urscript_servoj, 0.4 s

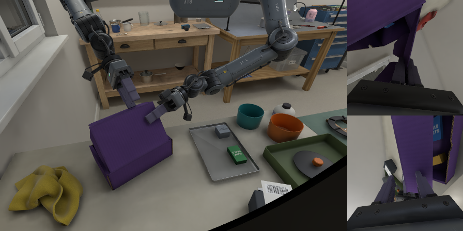R joints 65 69 -84 110 -26 -6 -14, 557 -230 208, 56 53 -64, -46 -44 -77, 49. L joints 54 10 -100 77 25 -24 25, 577 -177 153, 72 -66 -21, 64 50 58, 9. Torso joints 700. Camera 1052 -51 533, -79 -8 -60, -9 100 -1
servoj([1.1295, 1.2001, -1.4632, 1.9212, -0.4505, -0.1026, -0.2510]) # right
rq_move(121) # right
servoj([0.9382, 0.1766, -1.7499, 1.3515, 0.4394, -0.4191, 0.4308]) # left
rq_move(230) # left
set_torso([0.700])

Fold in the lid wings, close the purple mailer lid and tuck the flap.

servoj([1.1229, 1.1964, -1.4679, 1.9136, -0.4510, -0.0995, -0.2553]) # right
rq_move(118) # right
servoj([0.9367, 0.1763, -1.7430, 1.3530, 0.4385, -0.4228, 0.4396]) # left
rq_move(255) # left
